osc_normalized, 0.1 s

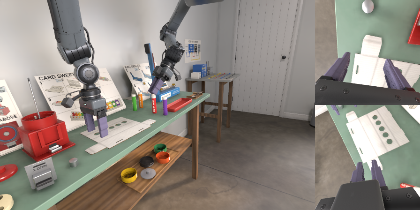R 229 55 1012, 40 51 -77, 79 -62 0, 20. L 360 330 924, -1 0 -100, 93 -38 -1, 76. Base. Camera -30 788 1176, 30 -91 -29, -95 -29 -6

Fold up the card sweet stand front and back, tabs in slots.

[-0.034, 0.029, -0.057, 0.000, 0.000, 0.000, 0.99, 0.015, 0.006, -0.019, 0.000, 0.000, 0.000, -0.62, 0.000, 0.000, 0.000]
